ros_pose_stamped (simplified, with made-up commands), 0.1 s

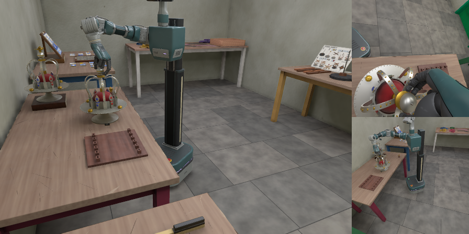R 581 -34 1022, 8 -36 -93, -21 90 -37, 43, tips 15 18 124, 24 76 125, 6 76 126, -10 40 66, -21 39 59. Base. Camera 1420 993 1308, -77 -49 -40, -55 84 3
pose: {position: {x: 0.5811, y: -0.0339, z: 1.0224}, orientation: {x: -0.110, y: 0.976, z: -0.188, w: 0.021}}
gripper: {position: 0.0429}
thumb: {thumb_x: 0.0150, thumb_y: 0.0180, thumb_z: 0.1243}
index: {index_x: 0.0242, index_y: 0.0756, index_z: 0.1253}
middle: {middle_x: 0.0062, middle_y: 0.0762, middle_z: 0.1255}
ring: {ring_x: -0.0098, ring_y: 0.0401, ring_z: 0.0658}
little: {little_x: -0.0212, little_y: 0.0387, little_z: 0.0594}
base: {forward: 0.0000, left: 0.0000, turn_left: 0.000}

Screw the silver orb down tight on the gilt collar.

pose: {position: {x: 0.5808, y: -0.0339, z: 1.0228}, orientation: {x: -0.335, y: 0.923, z: -0.178, w: 0.064}}
gripper: {position: 0.0431}
thumb: {thumb_x: 0.0149, thumb_y: 0.0174, thumb_z: 0.1243}
index: {index_x: 0.0242, index_y: 0.0763, index_z: 0.1253}
middle: {middle_x: 0.0062, middle_y: 0.0763, middle_z: 0.1255}
ring: {ring_x: -0.0099, ring_y: 0.0402, ring_z: 0.0654}
little: {little_x: -0.0215, little_y: 0.0396, little_z: 0.0588}
base: {forward: 0.0001, left: 0.0000, turn_left: 0.000}
